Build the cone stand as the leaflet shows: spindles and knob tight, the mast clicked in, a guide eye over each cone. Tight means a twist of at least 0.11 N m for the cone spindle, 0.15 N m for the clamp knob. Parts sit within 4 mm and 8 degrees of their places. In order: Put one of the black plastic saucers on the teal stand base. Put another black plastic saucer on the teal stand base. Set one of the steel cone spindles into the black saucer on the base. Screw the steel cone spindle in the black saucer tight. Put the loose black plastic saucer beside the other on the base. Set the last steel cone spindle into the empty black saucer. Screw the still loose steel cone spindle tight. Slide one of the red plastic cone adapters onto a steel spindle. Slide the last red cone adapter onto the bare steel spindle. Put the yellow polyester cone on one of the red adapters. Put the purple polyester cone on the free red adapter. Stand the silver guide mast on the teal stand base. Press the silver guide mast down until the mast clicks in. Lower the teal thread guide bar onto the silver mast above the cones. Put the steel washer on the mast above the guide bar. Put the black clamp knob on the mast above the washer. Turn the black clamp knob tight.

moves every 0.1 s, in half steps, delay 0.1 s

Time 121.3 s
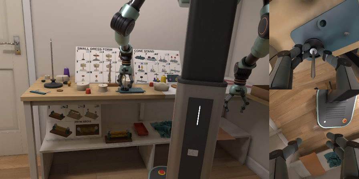C515 R647590511500600500401500516059t500461645i512538646m488538646e638480452 L490583575500600499600500491018t500518646i512483646m488483646e485484507

L499498503500390500500t500498499i500501500m500501500
L499502503500392500500t500496499i500503499m500503499
L498504501501390502500t500502501i500500501m500499501
L500502500500390500500t500503501
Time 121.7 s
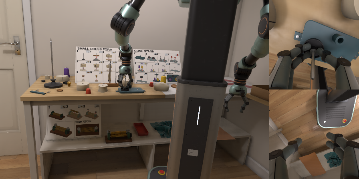C515 R648590511500600500401500516059t500461645i512538646m488538646e638480452 L489583576501600500574500567013t500515645i512485646m488485646e485484508

L499498498500414500500t500503501i500503501m500504501
L500498500500460500500t500501500i500504500m500505500
Li500505500m500506500
Li500505500m500501499
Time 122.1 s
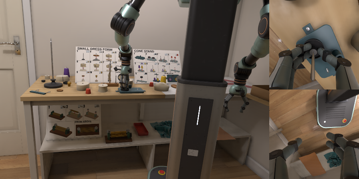C515 R647590511500600500401500516059t500461645i512538646m488538646e638480452 L489583576501600500534500594013t500517645i512487647m488487647e485484508

Li500505500
Li500505500
Li500506500m500501500
Lt500499500i500503499m500502500
Lt500495498i500505497m500505498
Lt500491497i500508496m500508497
Lt500490496i500509495m500508496
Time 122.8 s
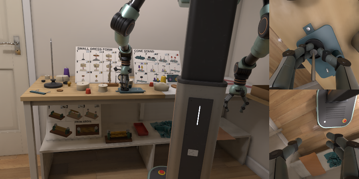C515 R647590511500600500401500516059t500461645i512538646m488538646e638480452 L489583576501600500534500594008t500515645i512491647m488488646e485484508

Lt500493498i500508497m500507498
L503498501500524500500t500495498i500506497m500506498
L503496501500568500500t500494498i500507497
L503498501500598500500t500493497m500507497
L503498498500610500500t500492497i500509496m500508497
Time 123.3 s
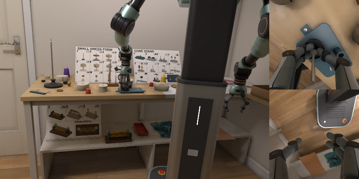C515 R647590511500600500401500516059t500461645i512538646m488538646e638480452 L489583576501600500563500577007t500514645i512491647m488489646e485484508

L503496498501608502500
L503498498500608500500
L502498496500610500500
L502496496500612500500
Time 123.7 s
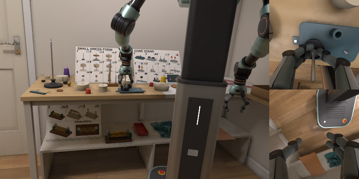C515 R647590511500600500401500516059t500461645i512538646m488538646e638480452 L489583576500600499600500507007t500514644i512492646m488489646e486484508

L502496496500612500500
L500498496500610500500
L500498496500608500500
L500496496500610500500
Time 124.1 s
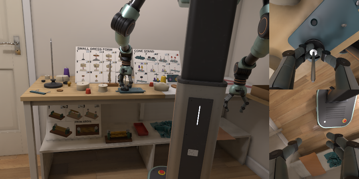C515 R647590511500600500401500516059t500461645i512538646m488538646e638480452 L489583575500600500572500430007t500514645i512492646m488489646e486484507

L498496497500608500500
L498498497500608500500
L498498497500612500500
L496496498500612500500
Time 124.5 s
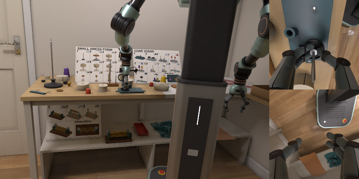C515 R648590511500600500401500516059t500461645i512538646m488538646e638480452 L489583575500600500498500400007t500514645i512492646m488489646e485484507

L496498498501610502500
L497498499501610502500
L496496500500608500500
L496498500500612500500
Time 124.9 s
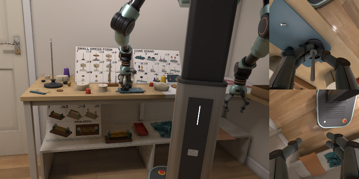C515 R648590511500600500401500516059t500461645i512538646m488538646e638480452 L489583575500600500425500434007t500514645i512492646m488489646e485484507

L497498502501608502500
L497496502501610502500
L499496503500610500500
L499498503500610500500
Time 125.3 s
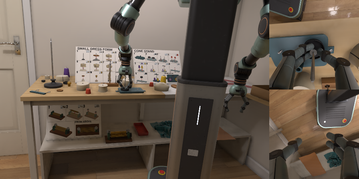C515 R648590511500600500401500516059t500461645i512538646m488538646e638480452 L489583575500600500401500510007t500514644i512492646m488489646e485484507

L499498503500612500500
L499496503501610502500
L502498503501608502500
L502498503500608500500
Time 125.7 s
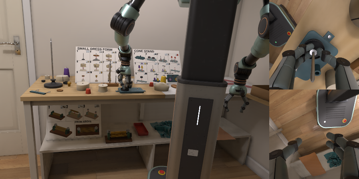C515 R648590511500600500401500516059t500461645i512538646m488538646e638480452 L489583576500600500441500581007t500514645i512492646m488489646e485484508

L501496502500584500500
L501498502500542500500
hold
hold
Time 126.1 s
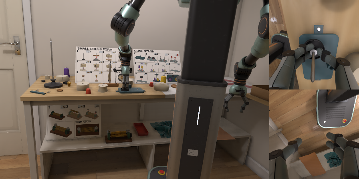C515 R647590511500600500401500516059t500461645i512538646m488538646e638480452 L489584576500600500486500599007t500514645i512492646m488489646e485484508

Lt500494498i500506498m500506498
Lt500498499i500502499m500502499
Lt500501500i500499500m500499500
Lt500502500i500498500m500498500
Lt500503500i500497500m500497500
Lt500504500m500497500
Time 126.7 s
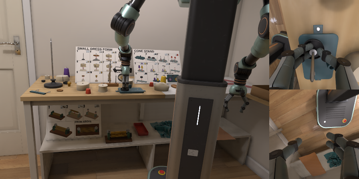C515 R647590511500600500401500516059t500461645i512538646m488538646e638480452 L489583576500600500485500599012t500516645i512489647m488486647e485484508

L502498499t500502500i500498500
Lt500499500
L502498499500494500500i500499499
L499496498500456500500
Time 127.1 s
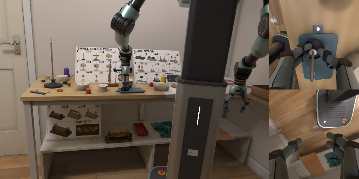C515 R647590511500600500401500516059t500461645i512538646m488538646e638480452 L489583576500600500484500599014t500517645i512487647m488484647e485484508

L499492498500414500500
L499494498500394500500
L501496497500390500500
L501498497500388500500
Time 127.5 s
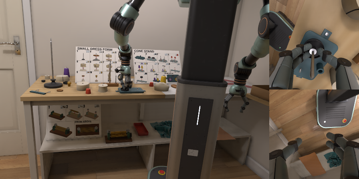C515 R647590511500600500401500516059t500461645i512538646m488538646e638480452 L488582575500600500422500563014t500516645i512487646m488484647e484483507

L500498500500390500500t500501500i500496500m500499499
L499500498500388500500m500499500
L501500497500390500500m500499500
L502498496500392500500t500501500
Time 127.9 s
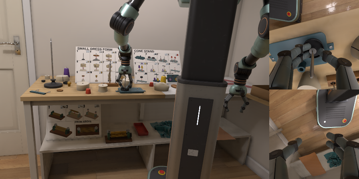C515 R647590511500600500401500516059t500461645i512538646m488538646e638480452 L488583575500600500401500485017t500517645i512483646m488483647e484483507

L503498498500390500500t500501501
L503498498500390500500t500501501
L502498499500390500500
L502500499500388500500t500501500
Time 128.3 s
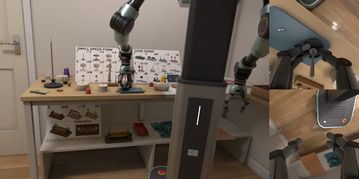C515 R647590511500600500401500516059t500461645i512538646m488538646e638480452 L489582575500600500444500417018t500518646i512483646m488483647e484483507

L502500499500390500500
L504498500500390500500
L504498500500390500500
L503498501500390500500
